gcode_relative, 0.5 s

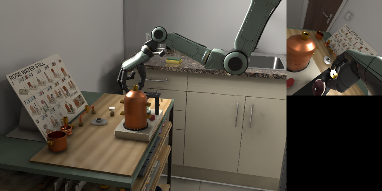R 626 24 1016, 0 -1 -100, 91 42 0, 35, tips 19 29 149, 31 83 149, 8 83 150, -13 49 79. Base. Camera 222 1445 1504, 23 -91 -33, -97 -24 1

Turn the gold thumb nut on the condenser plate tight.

G91 G1 X0.1 Y-0.1 Z0.2 A0.2 B0.2 C41.3 S34.6
M100 (thumb) 0.1 1.4 0.0
